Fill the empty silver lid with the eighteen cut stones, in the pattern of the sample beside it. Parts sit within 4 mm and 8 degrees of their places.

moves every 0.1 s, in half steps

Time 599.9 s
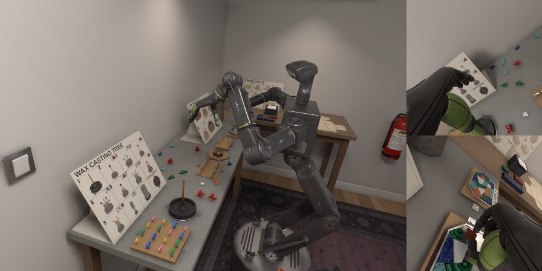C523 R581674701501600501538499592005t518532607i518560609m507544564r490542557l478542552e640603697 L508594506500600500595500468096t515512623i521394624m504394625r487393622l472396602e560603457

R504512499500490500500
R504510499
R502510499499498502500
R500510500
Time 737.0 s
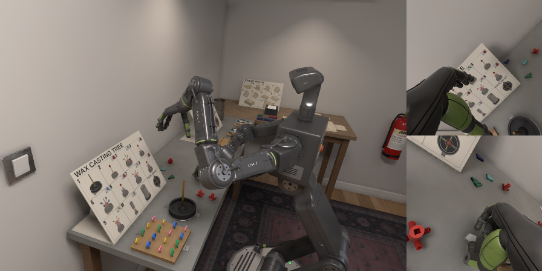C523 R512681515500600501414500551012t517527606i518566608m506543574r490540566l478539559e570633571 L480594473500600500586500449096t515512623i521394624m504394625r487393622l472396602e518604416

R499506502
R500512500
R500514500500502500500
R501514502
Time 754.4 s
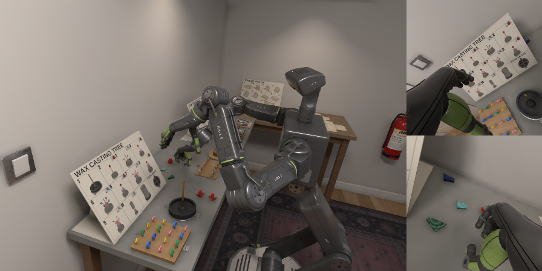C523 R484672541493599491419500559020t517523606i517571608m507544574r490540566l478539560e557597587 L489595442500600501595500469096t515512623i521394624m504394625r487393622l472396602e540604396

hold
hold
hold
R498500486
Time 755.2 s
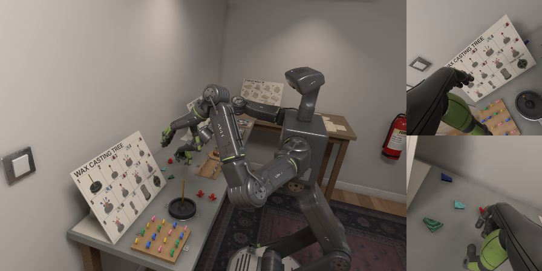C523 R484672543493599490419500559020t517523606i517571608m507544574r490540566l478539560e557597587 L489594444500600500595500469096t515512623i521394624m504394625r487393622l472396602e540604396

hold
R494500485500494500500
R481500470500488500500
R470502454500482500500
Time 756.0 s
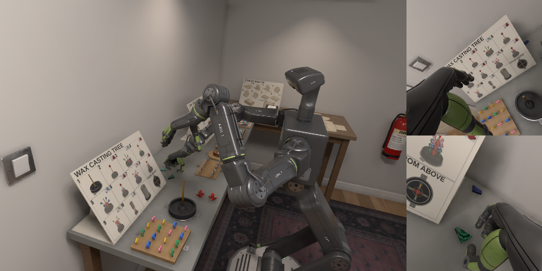C523 R474677528496599489407500537020t517523606i517571608m507544574r490540566l478539560e553604576 L489594444500600500595500469096t515512623i521394624m504394625r487393622l472396602e540604396

R496534495499490502500e502538501
R502522501501496502500e503526503
Re502508501
hold
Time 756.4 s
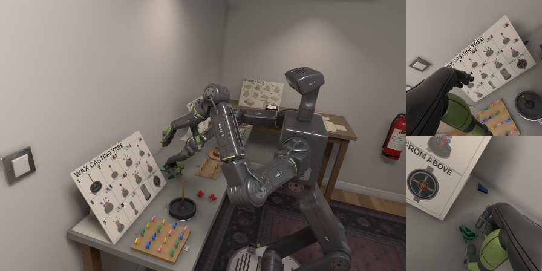C523 R474681528496599489406500534020t517523606i517571608m507544574r490540566l478539560e553610576 L489594444500600500595500469096t515512623i521394624m504394625r487393622l472396602e540604396

R502500501
hold
R500504500
R499508498
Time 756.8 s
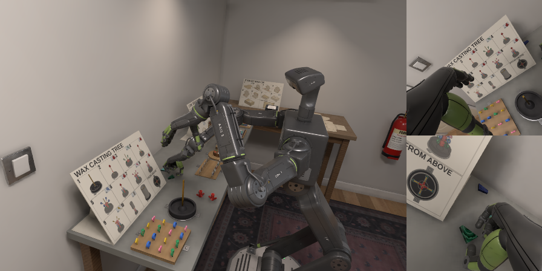C523 R473681528496599489406500534020t517523606i517571608m507544574r490540566l478539560e553611576 L489594444500600500595500469096t515512623i521394624m504394625r487393622l472396602e540604396

R501512496e500516494
R501512498
R502512499
R502512501
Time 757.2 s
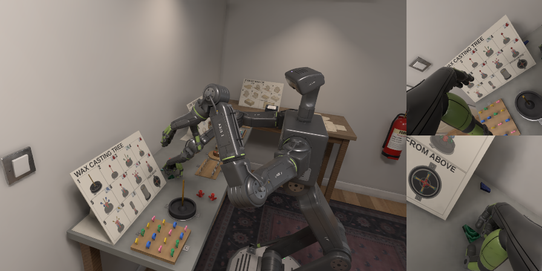C523 R473684527496599489406500534020t517523606i517571608m507544574r490540566l478539560e553614575 L489594444500600500595500469096t515512623i521394624m504394625r487393622l472396602e540604396

R502512501e504516501
R502512501e504520501
R503512503e501518498
R502510501e504514499
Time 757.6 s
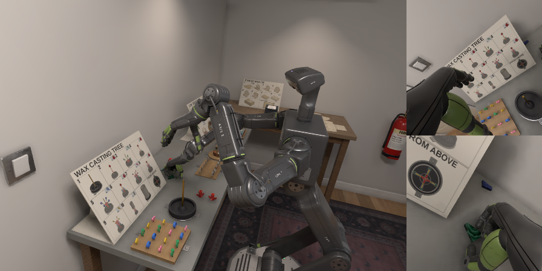C523 R473686527496599489406500534020t517522606i517571608m507544574r490540566l478539560e554618575 L489594444500600500595500469096t515512623i521394624m504394625r487393622l472396602e540604396

R502500501e499496498
R502500501e497490497
Re497490497
hold
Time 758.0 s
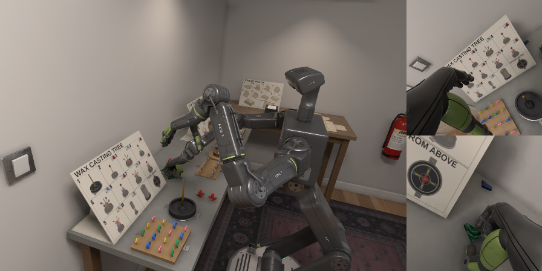C523 R473686527496599489406500534020t517522606i517571608m507544574r490540566l478539560e554617575 L489594444500600500595500469096t515512623i521394624m504394625r487393622l472396602e540604396

hold
hold
R502496501
R502494501498498501500t501505500i501495500
R502494499
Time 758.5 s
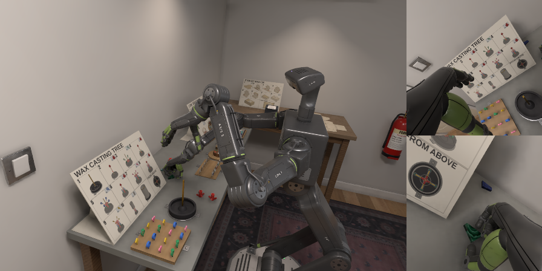C523 R473685527496599488406500533018t517523606i517570608m507544574r490540566l478539560e554617576 L489594444500600500595500469096t515512623i521394624m504394625r487393622l472396602e540604396

Ri500495500
Rt500502500i500495500
Ri501495500
Ri501497500
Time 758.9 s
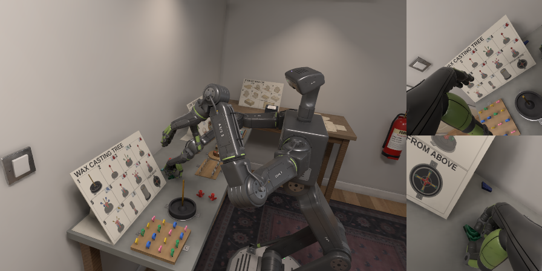C523 R473684527496599488406500533011t517527607i518564608m507544574r490540566l478539560e554617576 L489594444500600500595500469096t515512623i521394624m504394625r487393622l472396602e540604396

Rt500500499i501498498m500500499r500500499l500500499
Rt500503499i500497498m500500497r500500497l501500497
hold
Rt500504499i500496499m500500497r500500497l501501497
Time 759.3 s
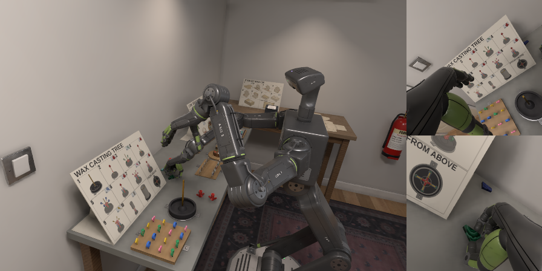C523 R473684527496599488406500533011t517528607i518563608m507544572r490540564l479539557e554617576 L489594444500600500595500469096t515512623i521394624m504394625r487393622l472396602e540604396

Rm500500497r500500497l501501497
Rm500500497r500500497
Rm500500497r500500497l500500498
R501500504t501504498i501494498m500500497r500501498l500501498
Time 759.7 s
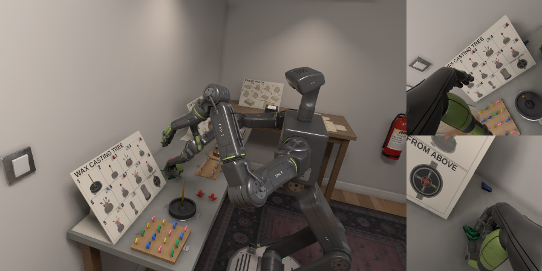C523 R473684527496599488406500533010t517528607i518564608m507544568r490540560l479540554e554617576 L489594444500600500595500469096t515512623i521394624m504394625r487393622l472396602e540604396

R503484503500502500500t501507497i502492497m500500497r500501498
R506462505500508500500t501507496i502491496m500500497l500501498
R516440518500518500500t500508496r499501498
R530434539500528500500t501507496i501491496m500501498
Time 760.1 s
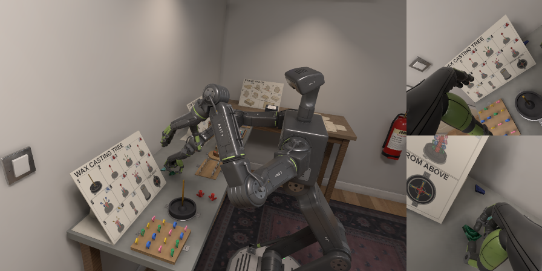C523 R474677529495599489408500540010t518528607i518564608m507544564r490541558l479541552e554613578 L489594444500600500595500469096t515512623i521394624m504394625r487393622l472396602e540604396

R547446568500536500500i501492497l500501499e513458552
R561464589500540500500t501506497r500501499e524462568
R568482599499542498500e532474574
R569496603499544498500t500505498i501492497r500501499e535486569
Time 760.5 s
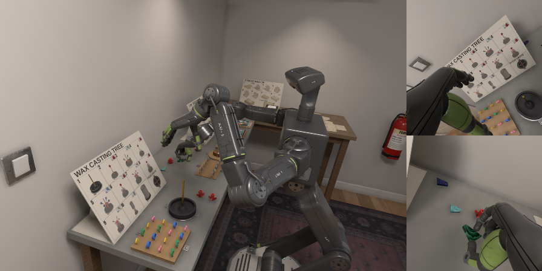C523 R486667547491599490424500565011t518529607i518564609m507545563r490542557l478542551e559605593 L490594444500600500595500469096t515512623i521394624m504394625r487393622l472396602e540604396

R569504603499544498500t500504498i501493497r500501499e538494566
R569502603499544498500r500501500e541494563
R571504602499542498500t500503498i500495497m500500501r500500501l500499501e544494560
R571504602499542498500t500502498m500500502r500499502l500499502e548494559
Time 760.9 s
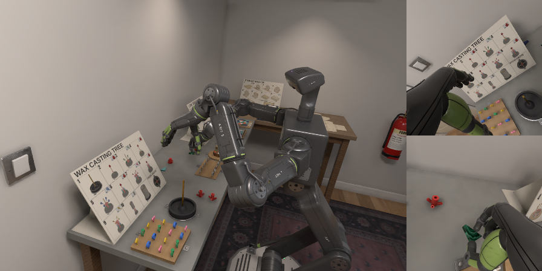C523 R500667569489599493449500586011t518528607i518564609m507545563r490543556l478542551e569605608 L489594444500600500595500469096t515512623i521394624m504394625r487393622l472396602e540604396

R571504602499544498500i500496498m500499503r500499502l501499502e552496558
R571504602500544500500i501495498m500499503r500499502l501499502e555498553
R569504603502544499500t500503498e556500548
R569504603501544498500i501494497e557496546
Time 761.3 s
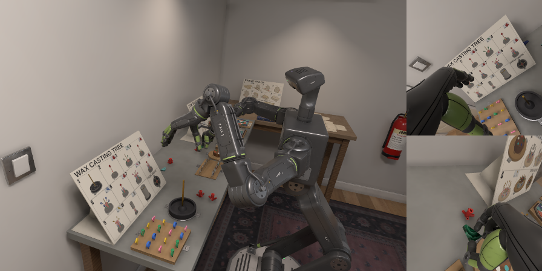C523 R515667592487599497480500598010t518528607i518564609m507544567r490541559l479540554e581605620 L489594444500600500595500469096t515512623i521394624m504394625r487393622l472396602e541604396

R569504603499542498500m500501499r500501499l500501500e562496542
R569502603500542500500l500501499e564496540
R569502601500542500500
R569502601499542498500
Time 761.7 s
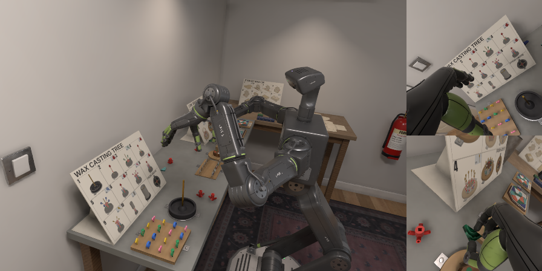C523 R530667614487599502512500599011t518528607i517564609m507545566r490542558l478541553e596605629 L490594444500600500595500469096t515512623i521394624m504394625r487393622l472396602e541604396

R569502601499544498500
R566502600500544500500
R567502601500542500500e560492520
R569502601500542500500e556490515
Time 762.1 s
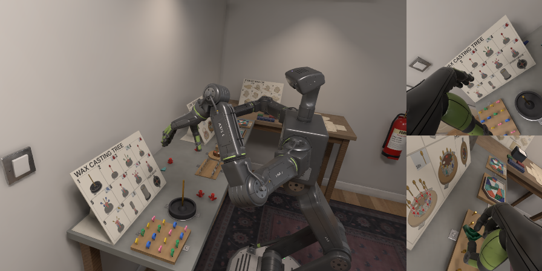C523 R545667637489599505544500590011t518528607i517564609m507545566r490542558l478541553e610605634 L490594444500600500595500469096t515512623i521394624m504394625r487393622l472396602e540604396

R568502599500542500500e551496510
R568502599500542500500e544498508
R567502601500542500500m500500499r500500499
R566502600500542500500
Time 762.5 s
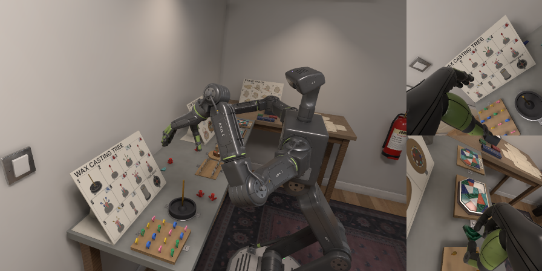C523 R559668659491599508570501571011t518528607i517564609m507545566r490542558l478541553e620605636 L490594444500600500595500469096t515512623i521394624m504394625r487393622l472396602e540604396

R566502600502542499500
R568500599502544499500
R568502597500542500500
R565506596500542500500
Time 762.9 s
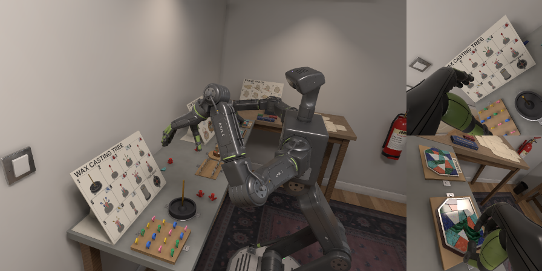C523 R574668682494599510589501545011t518528607i517564609m507545565r490542558l478541553e623606636 L490594444500600500595500469096t515512623i521394624m504394625r487393622l472396602e540604396

R558512587502538499500e468500499
R548518574502532499500
R530524547502522499500
R517530524502514499500
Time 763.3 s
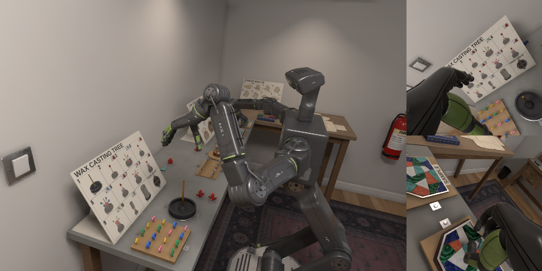C523 R585671698497599512598500521011t518528607i517564609m507545565r490542558l478541553e616608635 L490594444500600500595500469096t515512623i521394624m504394625r487393622l472396602e540604396

R507522509502508499500
hold
hold
hold
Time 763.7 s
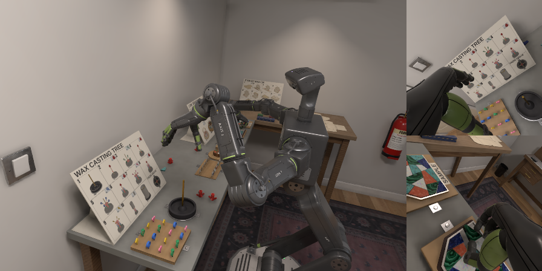C523 R586674699498599512598500518011t518528607i517564609m507545565r490542558l478541553e613610635 L490594444500600500595500469096t515512623i521394624m504394625r487393622l472396602e540604396

hold
R499500498
R499500496
R496500495
hold
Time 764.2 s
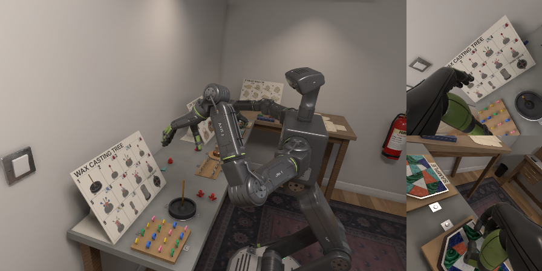C523 R585674699498599512598500518011t518528607i517564609m507545565r490542558l478541553e613610635 L490594444500600500595500469096t515512623i521394624m504394625r487393622l472396602e540604396

hold
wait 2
R500506500502498501500
R498510501505496503500
R500508500
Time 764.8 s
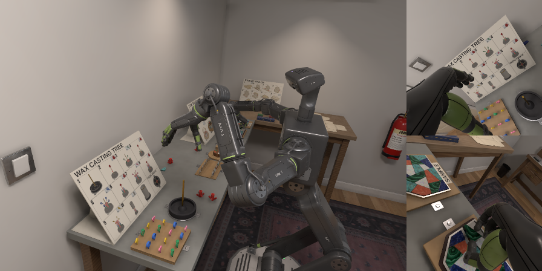C523 R585675699497599514598500520011t518528607i517564609m507545565r490542558l478541553e614610635 L490594444500600500595500469096t515512623i521394624m504394625r487393622l472396602e540604396

R501508498
R501508498
R499508498
R497504497
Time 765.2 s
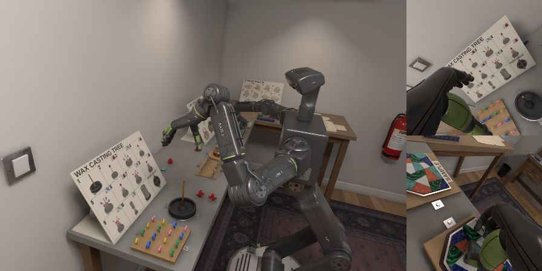C523 R585677699497599514598500520011t518528607i517564609m507545565r490542558l478541553e614611635 L490594444500600500595500469096t515512623i521394624m504394625r487393622l472396602e540604396

R496502495
R494500495
hold
R499500496
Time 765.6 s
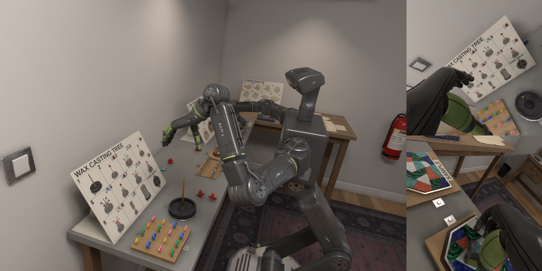C523 R584677699497599514598500520011t518528607i517564609m507545565r490542558l478541553e613611635 L490594444500600500595500469096t515512623i521394624m504394625r487393622l472396602e540604396

hold
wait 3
Rm500500499l500500499
R504502499
hold
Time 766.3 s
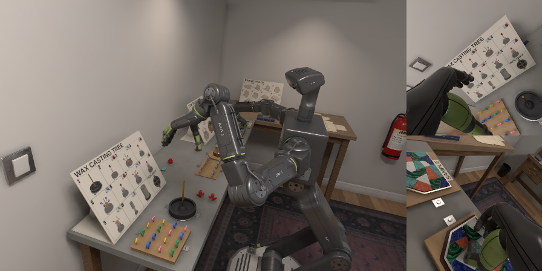C523 R584677698497599514598500520011t518528607i517564609m507545564r490542557l478541552e613611635 L490594444500600500595500469096t515512623i521394624m504394625r487393622l472396602e540604396

hold
R500500500500496500500
R500500500500492500500
hold
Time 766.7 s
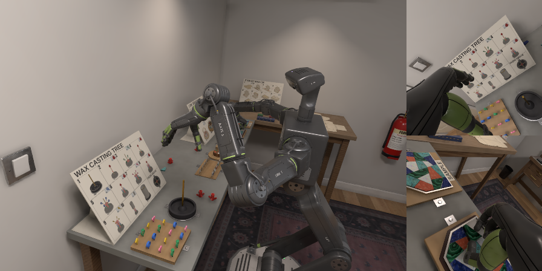C523 R584677699496599514597500523011t518528607i517564609m507545564r490542557l478541552e614611635 L490594444500600500595500469096t515512623i521394624m504394625r487393622l472396602e540604396

Ri501495498
Rt500501499i500498499
Rt500499500i500501500
R502502499t500496500i500503500
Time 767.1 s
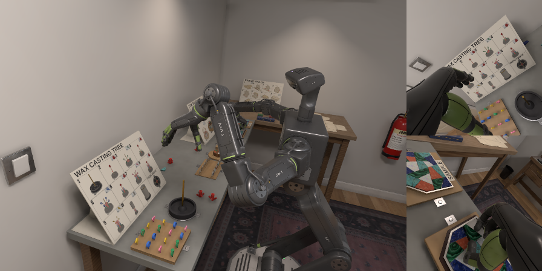C523 R584677699496599514597500523011t518528607i517564609m507545564r490542557l478541552e614611635 L490594444500600500595500469096t515512623i521394624m504394625r487393622l472396602e540604396

R502502499t499495501i499504500
Rt499498500i499504500m500499503r500500502l500500502
Ri500502499m500499506l500500503
Rm500499507r500498506l500499503
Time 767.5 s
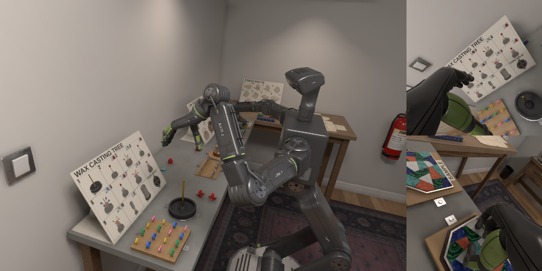C523 R584677699496599514597500523016t517525607i517569608m507543569r490542559l478541554e614611635 L490594444500600500595500469096t515512623i521394624m504394625r487393622l472396602e540604396

Rm500500506l501498504
Rr500499505
Rm500500502r500500502l501499504
Rr500500502l500500502
Rm500500501
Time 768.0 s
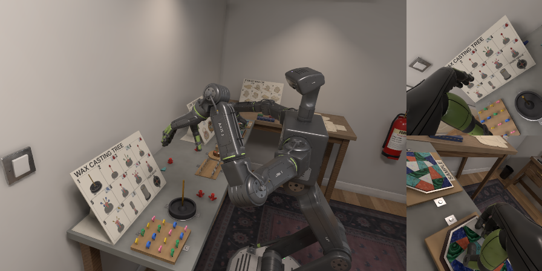C523 R584677699496599514597500523016t517525607i517569608m507543574r490540565l479539559e614611635 L490594444500600500595500469096t515512623i521394624m504394625r487393622l472396602e540604396

R501498498t499494500i499506500l500500501
R501484498t498487506i498516509
R501464496500496500500t499482514i498525517
R497444488498482499500t499475516i499530513
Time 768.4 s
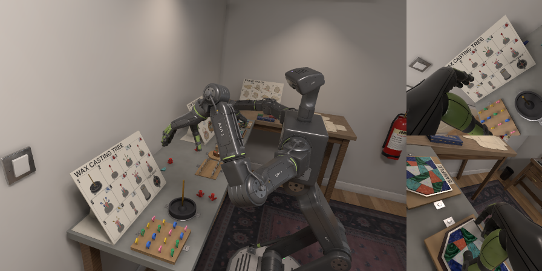C523 R583671698496599514597500526043t516509618i514592623m507543574r490540566l479539560e616609635 L490594444500600500595500469096t515512623i521394624m504394625r487393622l472396602e540604396

R486434475495468497500t500476509
R467450445493458496500t500484502
R449472417493452496500t500493499e530482502
R441490405492450494500e516488499
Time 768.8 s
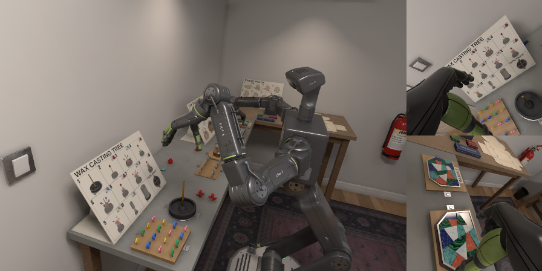C523 R575662684495600507583500556070t515489623i515604624m507543574r490540566l479539560e625604637 L490594444500600500595500469096t515512623i521394624m504394625r487393622l472396602e540604396

R441498405492450494500e504490499
R448502413492456494500t500499500
R456502427494464495500
R468502447495472497500
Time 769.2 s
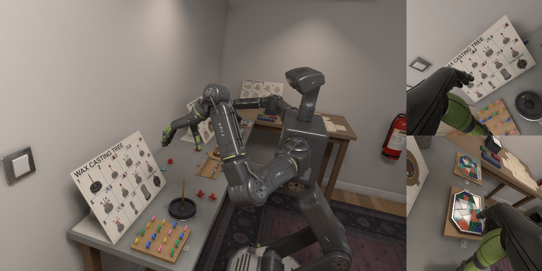C523 R564662666499600502561500579071t515488623i515604624m507543574r490540566l479539560e624603637 L490594444500600500595500469096t515512623i521394624m504394625r487393622l472396602e540604396

R479502464497482497500
R491502482498492499500
hold
hold
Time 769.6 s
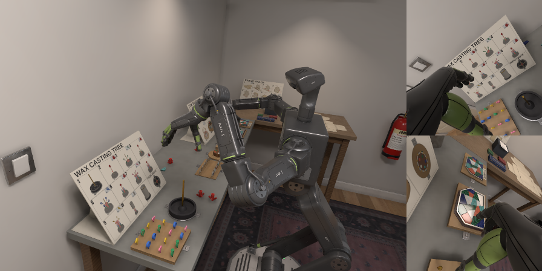C523 R562662663500600500557500582071t515488623i515604624m507543574r490540566l479539560e623603636 L490594444500600500595500469096t515512623i521394624m504394625r487393622l472396602e540604396

R502502499500500500500
hold
hold
B500503505
B501511518
